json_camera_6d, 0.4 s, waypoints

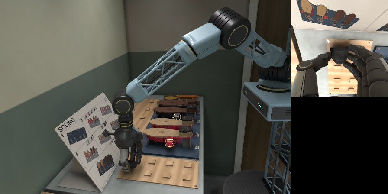R -66 278 922, 6 93 36, 25 -36 90, 45, tips 0 -35 175, 30 33 178, 0 34 178, -30 23 176. Camera 604, -6 -94 -33
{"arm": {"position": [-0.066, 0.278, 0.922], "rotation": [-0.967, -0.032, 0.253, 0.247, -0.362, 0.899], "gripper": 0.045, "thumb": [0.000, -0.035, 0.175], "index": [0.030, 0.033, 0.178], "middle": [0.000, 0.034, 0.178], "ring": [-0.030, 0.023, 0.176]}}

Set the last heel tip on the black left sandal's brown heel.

{"arm": {"position": [0.006, 0.166, 0.994], "rotation": [-0.969, -0.031, 0.247, 0.241, -0.365, 0.899], "gripper": 0.031, "thumb": [0.000, -0.017, 0.170], "index": [0.030, 0.023, 0.175], "middle": [0.000, 0.021, 0.175], "ring": [-0.030, 0.021, 0.175]}}
